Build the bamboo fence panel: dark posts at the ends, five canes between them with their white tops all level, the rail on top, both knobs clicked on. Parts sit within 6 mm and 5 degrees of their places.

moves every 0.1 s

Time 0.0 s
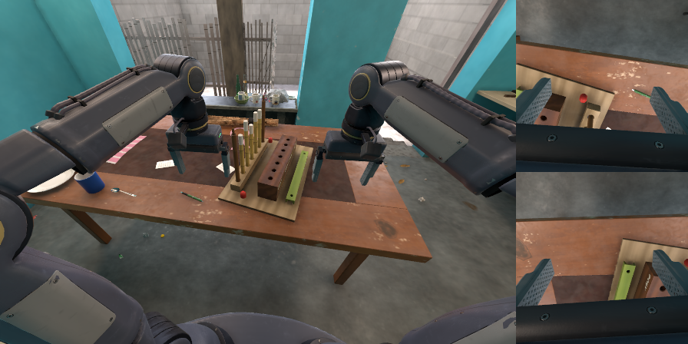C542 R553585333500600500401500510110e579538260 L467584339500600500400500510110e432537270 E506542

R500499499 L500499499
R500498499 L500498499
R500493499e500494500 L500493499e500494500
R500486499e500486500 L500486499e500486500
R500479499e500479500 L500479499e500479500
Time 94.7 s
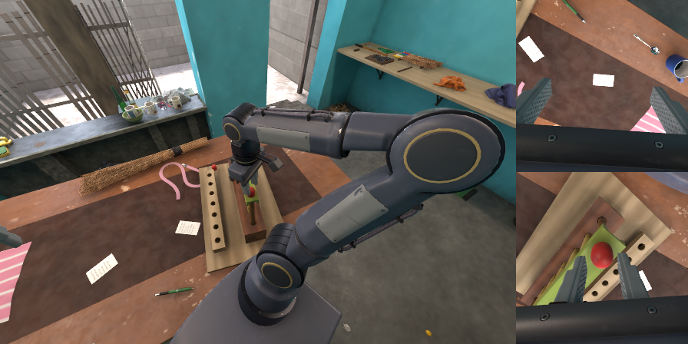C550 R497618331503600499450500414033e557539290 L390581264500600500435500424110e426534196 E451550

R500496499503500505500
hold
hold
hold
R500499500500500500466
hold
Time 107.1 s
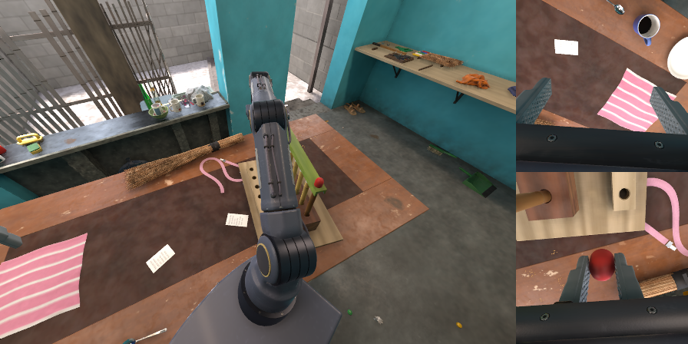C550 R504639431500600500403500474027e509572353 L390581264500600500435500424110e426534196 E451550

R527448491
R534453489
R539458488
R541466487
R541470487
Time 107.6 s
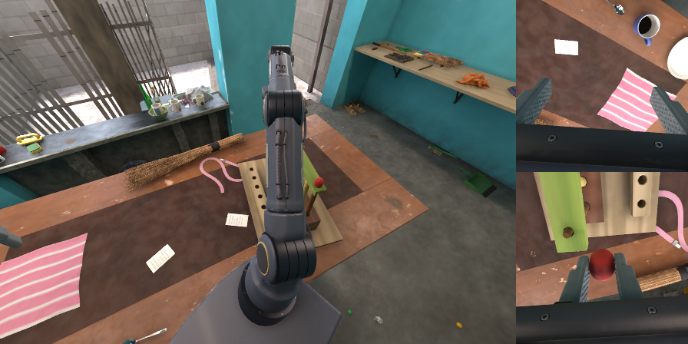C550 R521619426500600500403500474027e518563348 L390581264500600500435500424110e426534196 E451550

R533478488
R522486492
R511493495
hold
hold
hold
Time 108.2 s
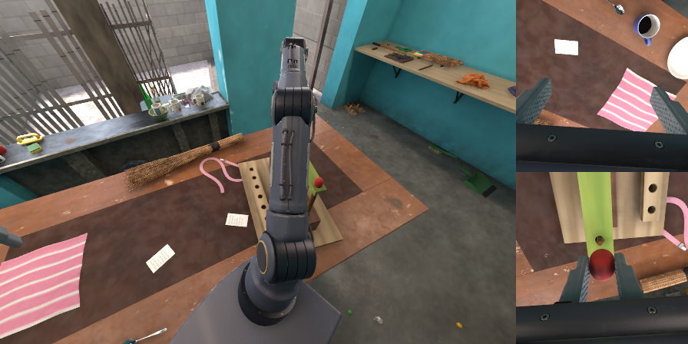C550 R531613423500600500403500474027e522560346 L390581264500600500435500424110e426534196 E451550

hold
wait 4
R502506496
R503513493
R503514493e496494495
R501512495
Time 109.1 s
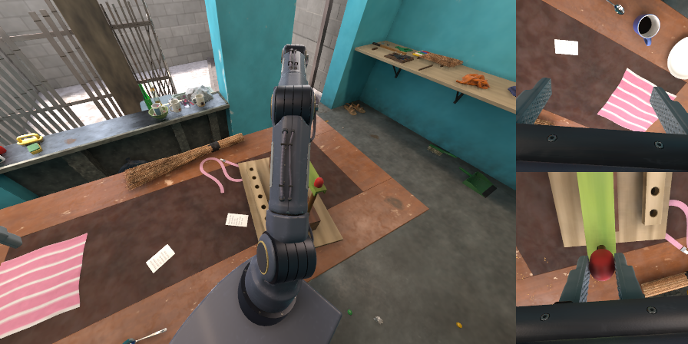C550 R532617422500600500403500474027e522558344 L390581264500600500435500424110e426534196 E451550

R500511498
R501511499
R501511499
R500510498
R500510498
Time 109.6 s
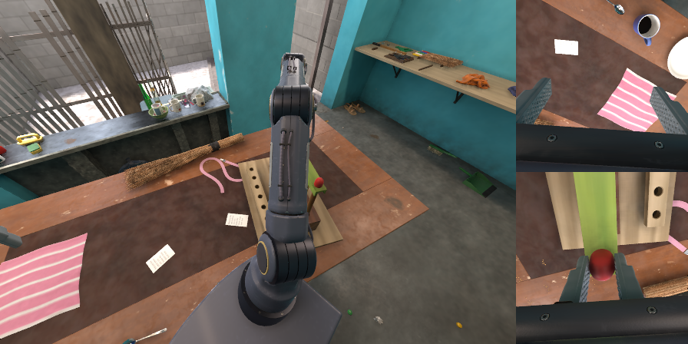C550 R532624421500600500403500474027e521558344 L390581264500600500435500424110e426534196 E451550

R500509498
R500505499
hold
hold
R500500498500500500513
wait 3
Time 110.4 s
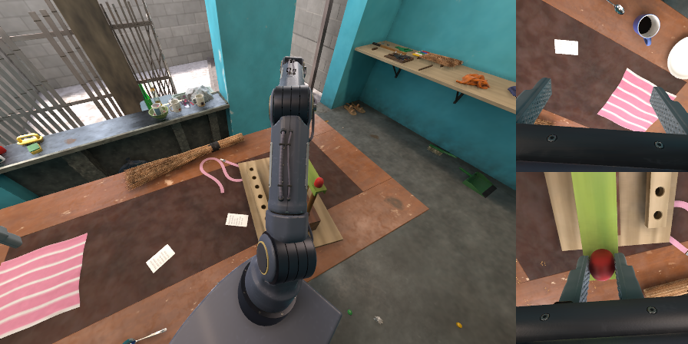C550 R532626421500600500403500474032e521559344 L390581264500600500435500424110e426534196 E451550

hold
hold
R501497498500500500496
R501490499
R500482499501500500493
R500479499
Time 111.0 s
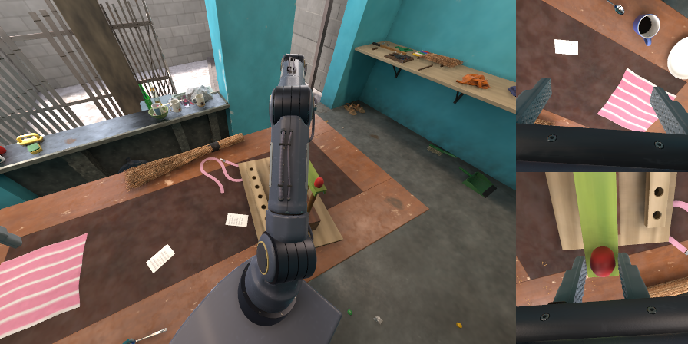C550 R532624421500600499403500474035e521558344 L390581264500600500435500424110e426534196 E451550

R500482498
R500489499
R500495499
hold
R500499498500500500467
R500499498
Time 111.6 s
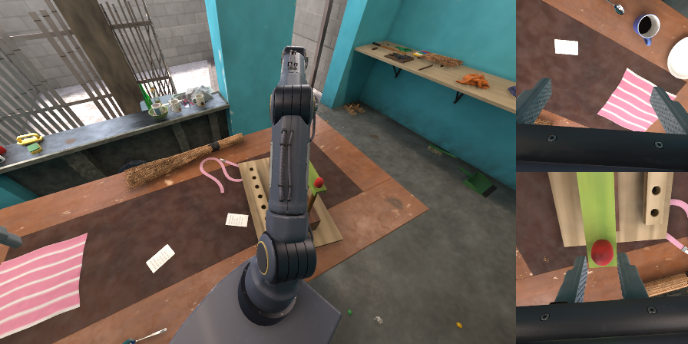C550 R532618422500600500403500474033e522558344 L390581264500600500435500424110e426534196 E451550

hold
hold
hold
hold
hold
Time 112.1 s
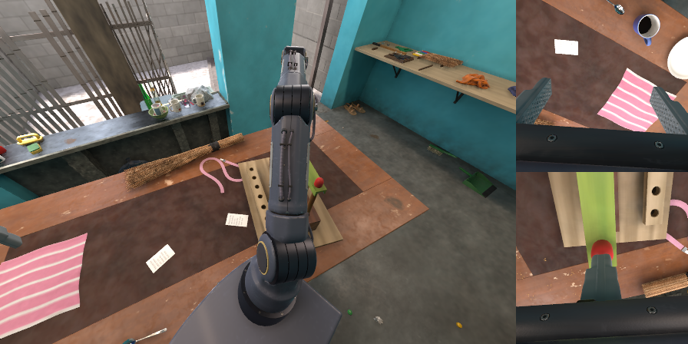C550 R532618422500600500403500474000e521558344 L390581264500600500435500424110e426534196 E451550

R500502499
R500505499
hold
hold
hold
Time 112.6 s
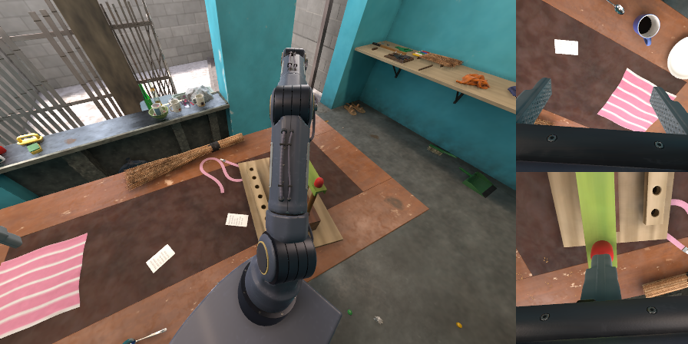C550 R532619422500600500403500474000e521558344 L390581264500600500435500424110e426534196 E451550

hold
R501504498
R501507498
R500510498
R500512498
hold
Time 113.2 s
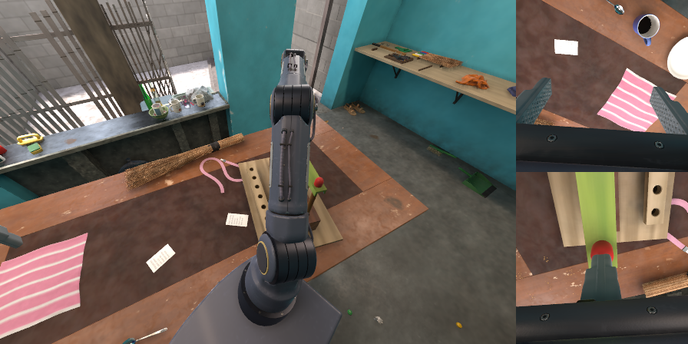C550 R532620422500600501403500474000e522558344 L390581265500600500435500424110e426534197 E451550

hold
hold
R501503499499500500512
R500492499500500500540
R494477497501500500540
R486464494501500500540
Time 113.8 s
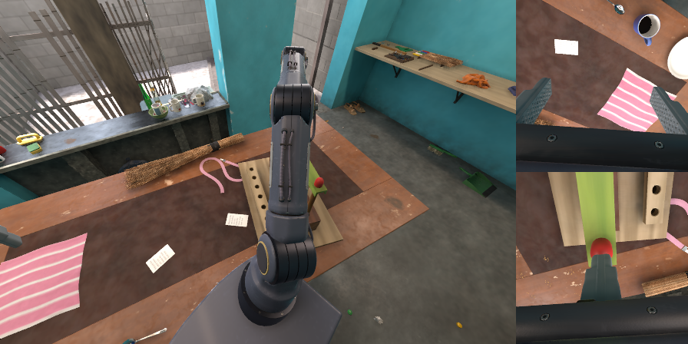C550 R531616421500600501403500474000e521557342 L390580264500600500435500424110e426534195 E451550

R472468489501500500540
R461479488500500500540
R457487487500500500540
R460490488500500500540
R470493490500500500540
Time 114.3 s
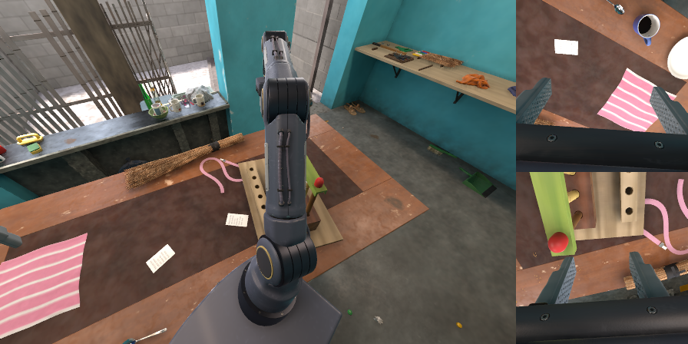C550 R513606416500600502403501474066e516551337 L390581264500600500435500424110e426534196 E451550

R479495493500500500540
R490497496500500500529
hold
hold
hold
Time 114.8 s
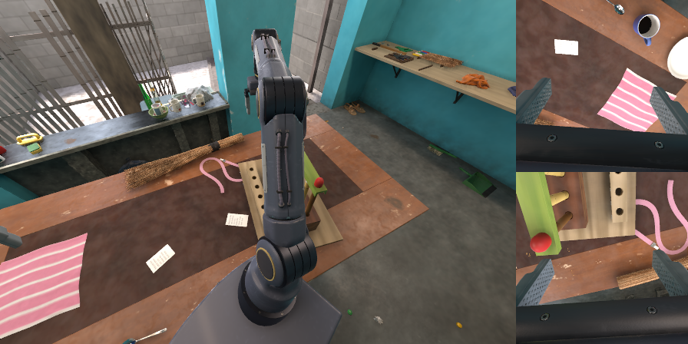C550 R507605415501600502403501474110e514550336 L390581264500600500435500424110e426534196 E451550

hold
hold
hold
hold
hold
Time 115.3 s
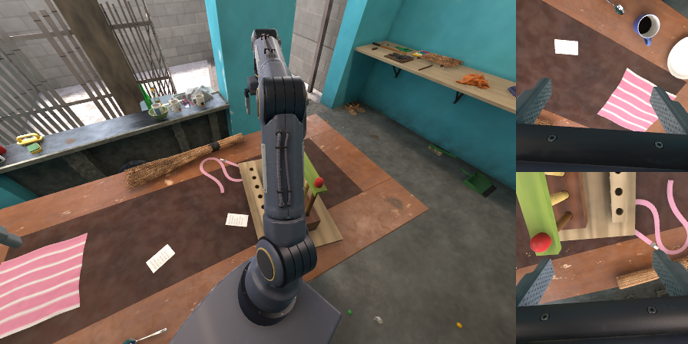C550 R508605415500600502403501474110e514550336 L390581264500600500435500424110e426534196 E451550

done
